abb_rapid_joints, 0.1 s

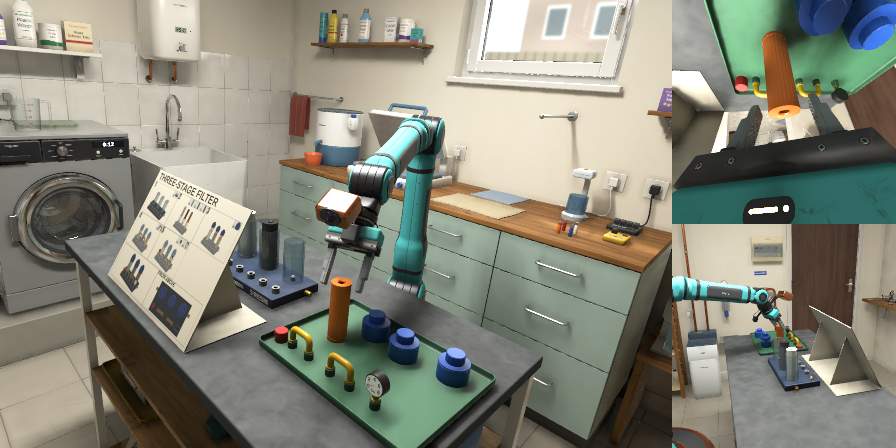R joints -61 -2 103 0 43 1, 400 621 992, 28 51 -81, -87 49 0, 65. Base. Camera 528 1410 1378, -13 -94 -31, -99 11 7
MoveAbsJ [-61.4,-1.7,102.7,-0.3,43.0,0.7], vmax, fine, tool0;
g_MoveTo 65.2;
Set_base [0.0,0.0,0.0];

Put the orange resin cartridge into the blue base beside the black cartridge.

MoveAbsJ [-61.3,-1.6,102.7,0.3,43.0,-0.2], vmax, fine, tool0;
g_MoveTo 25.2;
Set_base [-0.1,0.2,0.0];
